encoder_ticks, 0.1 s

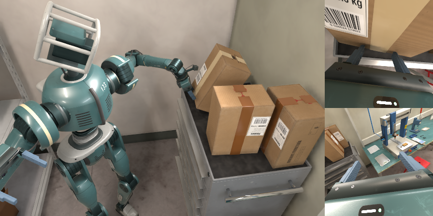R joints -2 54 76 141 -77 94 9, 290 -361 355, 88 34 -34, 37 -93 3, 110. L joints 117 132 -111 130 -122 79 41, 251 552 84, 37 31 -87, 65 -76 1, 77. Torso joints 489. Camera 813 -432 938, -47 59 -65, 79 62 -1
2031,2663,2908,3653,1171,3116,2148,110,3375,3550,790,3532,660,2944,2514,77,489

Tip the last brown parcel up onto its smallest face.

2030,2665,2903,3655,1167,3112,2150,110,3390,3534,739,3491,596,2862,2523,77,489
